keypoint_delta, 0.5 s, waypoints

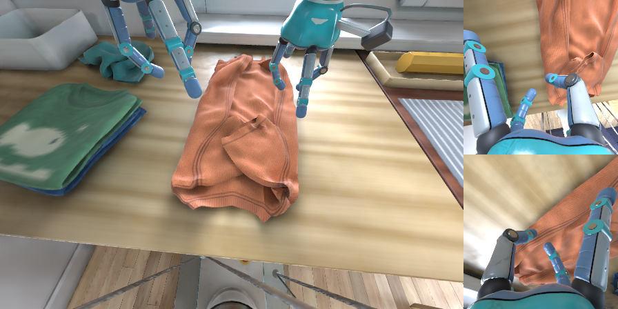R 116 192 294, -3 100 -1, -100 -3 7, 20, tips 0 -17 123, 93 0 111, 0 17 123, -96 0 108. L -87 125 239, 7 100 -1, 87 -5 50, 25, tips 0 19 123, 96 0 108, 0 -19 123, -96 0 109. Base. Head 0 56. Camera 239, 0 83 56, 100 0 0

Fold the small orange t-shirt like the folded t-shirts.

R497531507495501498504501502t500499500i502500498m500500500r500500501 L500500500504500503496500498t500500500i499500500m500500500r500500500
